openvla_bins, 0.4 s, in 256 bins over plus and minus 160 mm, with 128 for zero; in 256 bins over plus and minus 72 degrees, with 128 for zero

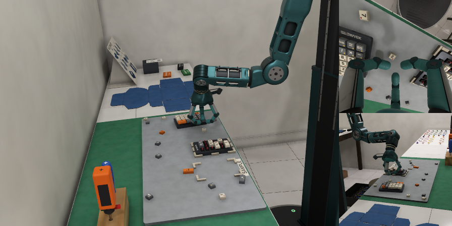R 143 41 1413, 9 92 39, -1 39 -92, 25, tips 0 -21 137, 18 11 137, -18 10 137. Base. Camera 663, -9 -91 -39

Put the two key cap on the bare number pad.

130 130 136 128 131 129 44 128 128 128 128 128 128 128 128 128 128 128 128
